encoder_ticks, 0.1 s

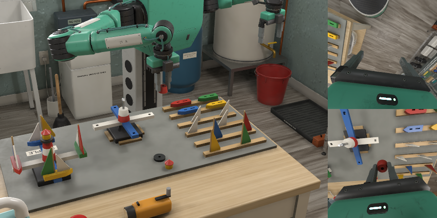R joints 95 68 -81 112 97 -101 54, 513 -369 1059, 0 1 -100, 14 99 1, 30. L joints 106 58 -87 121 -75 100 -116, 470 261 1095, 0 1 -100, 0 100 1, 110. Torso joints 615. Base. Camera 1748 -1349 1833, -68 55 -48, 62 78 1
3130,2818,1121,3323,3151,898,2658,30,3250,2709,1058,3419,1199,3185,728,110,615,0,0,2048

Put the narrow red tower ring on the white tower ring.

3134,2904,1139,3356,3164,875,2607,20,3250,2709,1058,3419,1198,3185,728,110,615,0,0,2048
